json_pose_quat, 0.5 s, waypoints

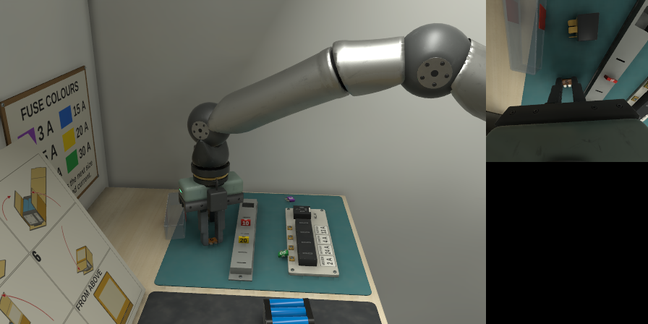R 708 -149 12, 0 0 -100, -90 -44 0, 18. Camera 603 585 464, 6 -93 -37, -100 -7 1
{"arm": {"position": [0.708, -0.149, 0.012], "rotation": [0.001, -0.849, 0.528, -0.001], "gripper": 0.018}}

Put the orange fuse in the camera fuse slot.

{"arm": {"position": [0.707, -0.112, 0.016], "rotation": [0.001, -0.664, 0.748, -0.001], "gripper": 0.008}}
